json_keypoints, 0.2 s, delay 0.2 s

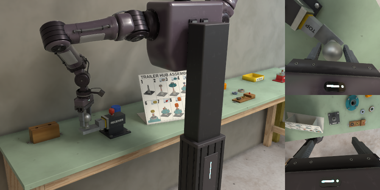R 355 -500 539, 0 0 -100, 0 -100 0, 110. L 300 359 104, 0 0 -100, -67 74 0, 63. Base. Camera -933 838 658, 80 -52 -31, -55 -84 0
{"right": {"points": [355.6, -499.7, 659.2, 355.3, -434.7, 539.2, 355.4, -564.7, 539.1]}, "left": {"points": [300.1, 359.3, 223.9, 272.1, 390.0, 104.0, 327.3, 328.5, 103.9]}, "base": [0.0, 0.0, 0.000]}

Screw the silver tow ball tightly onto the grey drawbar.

{"right": {"points": [355.4, -499.7, 659.2, 355.2, -434.6, 539.3, 355.2, -564.6, 539.2]}, "left": {"points": [299.8, 359.7, 223.2, 258.2, 358.4, 103.4, 340.8, 360.2, 103.1]}, "base": [-0.1, 0.0, 0.000]}
